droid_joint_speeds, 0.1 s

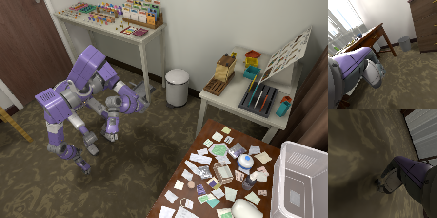R joints 50 27 -120 50 -45 -63 127, 176 -273 25, 6 -38 -92, 94 34 -8, 14, tips 15 26 124, 15 67 125, 6 44 74, -10 40 66. L joints 105 14 -44 125 45 -93 36, 538 -81 670, 12 -24 -96, -71 66 -25, 0, tips 21 -44 80, 17 -48 124, 6 -44 74, -10 -41 66. Torso joints 12. Base. Camera 1190 -321 1590, -47 49 -74, 75 66 -3

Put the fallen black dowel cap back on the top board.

[-0.11, -0.23, 0.01, -0.49, -0.06, 0.17, 0.21, 0.85, 0.000, 0.000, 0.000, 0.000, 0.000, 0.000, 0.000, 0.000, 0.000, 0.000, 0.000, 0.000, 0.00, 0.00, 0.00, -0.01, 0.00, 0.00, 0.00, 1.00, 0.000, 0.000, 0.000, 0.000, 0.000, 0.000, 0.000, 0.000, 0.000, 0.000, 0.000, 0.000, 0.000, 0.000, 0.000, 0.00]
